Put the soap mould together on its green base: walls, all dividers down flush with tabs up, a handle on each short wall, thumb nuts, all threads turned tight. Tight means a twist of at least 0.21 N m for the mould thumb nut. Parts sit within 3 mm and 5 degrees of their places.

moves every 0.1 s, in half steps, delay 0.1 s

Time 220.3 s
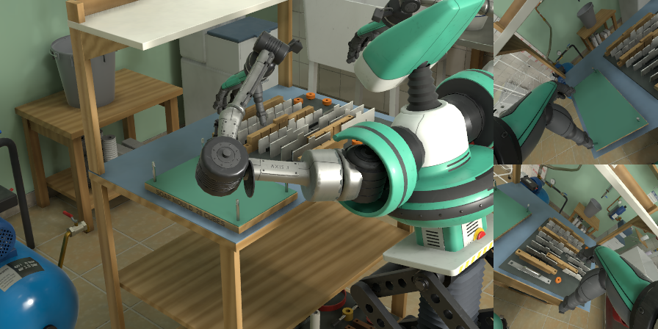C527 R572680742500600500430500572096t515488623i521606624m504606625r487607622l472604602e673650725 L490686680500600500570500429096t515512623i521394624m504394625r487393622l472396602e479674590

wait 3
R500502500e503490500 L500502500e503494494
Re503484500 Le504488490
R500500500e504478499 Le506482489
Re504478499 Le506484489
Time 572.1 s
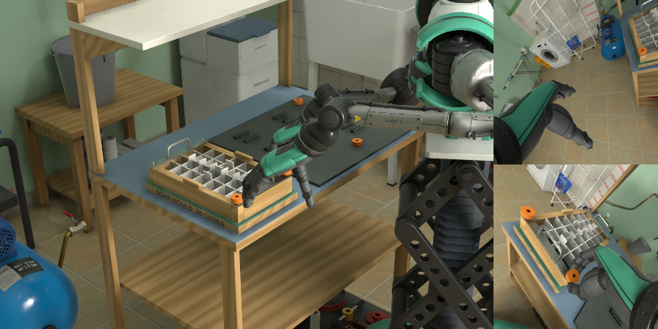C527 R516731691500600500409500541023t514527624i524566625m506565624r491540559l479540553e597701745 L507686577499600500598501478096t515512623i521394624m504394625r487393622l472396602e610633543

R500498497503508500500t501500500i500502500m500502500e491500492
R500500500503424497500t501499500i500503500m500502500
R500500503503382497500t501498500m500502500
R501500501501374499500i500502500e512460616
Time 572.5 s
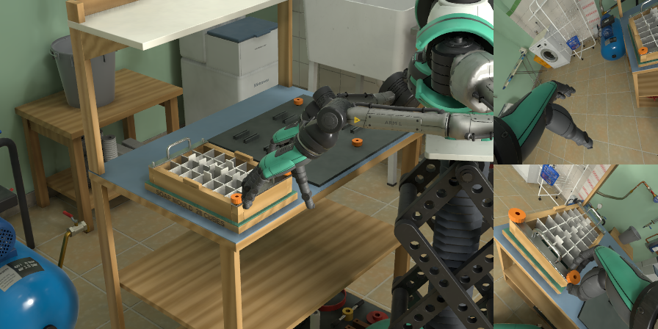C527 R515731690500600501406500534028t514524625i524568625m506567624r491540560l479540555e595702740 L507687576499600500598501478096t515512623i521394624m504394625r487393622l472396602e610633543

R501500501500374500500t499500499
R500500500499376499500r500500501l500500501
R500500500499378499500t501500500r500500502l500500502
R500500500499380499500m500501500
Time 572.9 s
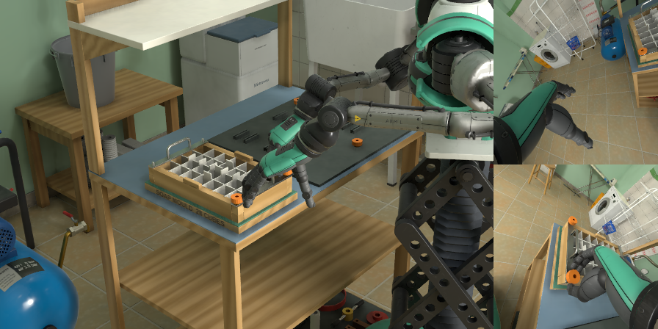C527 R515731691500600502414501449030t513524624i524569625m506568625r491540561l479540555e596692761 L507686577499600500598501478096t515512623i521394624m504394625r487393622l472396602e610633543

R499498501497382497500r500500502l500500502
R499498501497382497500t501502500i500498500m500498500r499500504l500499503
R499498499497378497500t501505500i500496500m500496500
R500498497499382499500
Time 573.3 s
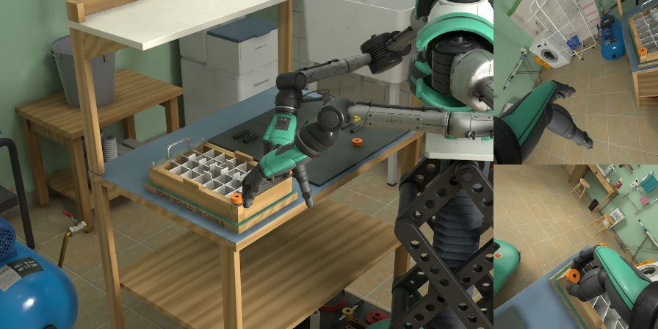C527 R515732691499600502480502402028t515525624i524568625m506568625r490540565l478539558e585682766 L507686577499600499598501478096t515512623i521394624m504394625r487393622l472396602e610633543

R500496497499422499500t500504500i500496500m500501500
R500496497499468499500t500502499i499500500m500501500
Rt500506498i499498499m500498499r500501499l501501499
Rt500511497i499496499m500495499r500500497l501501497
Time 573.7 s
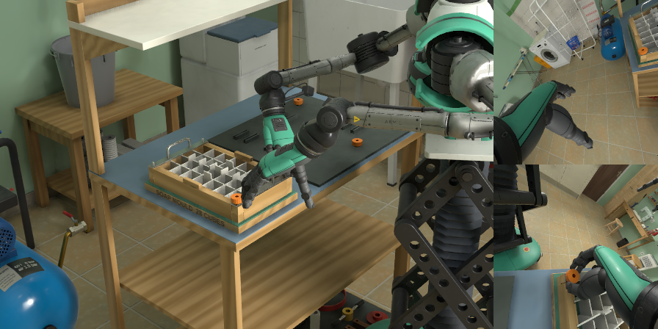C527 R515732691499600502525502403026t516526624i523567625m506567625r490540566l478539559e575679759 L506687577499600500598501478096t515512623i521394624m504394625r487393622l472396602e610633543

Rt500512497i500495499
Rr500500497l501500497
R501498499500526500500i500494499m500496499r500500497
R501498499499572499500t500513497l500500498
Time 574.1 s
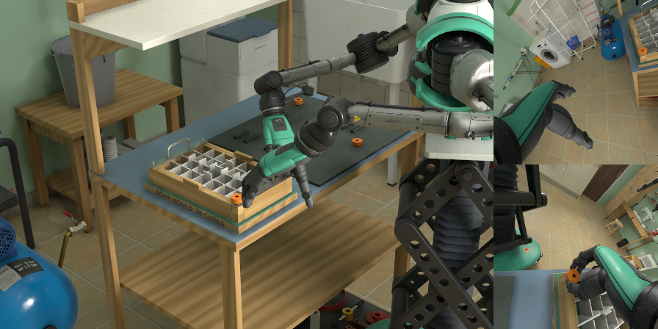C527 R515732691500600502524502403023t515527624i524566625m506565624r490540562l479540556e575679759 L507686577499600500598501478096t515512623i521394624m504394625r487393622l472396602e610633543

R500498500499608499500t501515496i499494498m499496498r500501497l500500498
R501498499500618500500t502516496l500501498e575532532
R501498499500618500500t503517496i499493498m500494498r500501497l500501498e574546505
R500498497501618501500l500501498
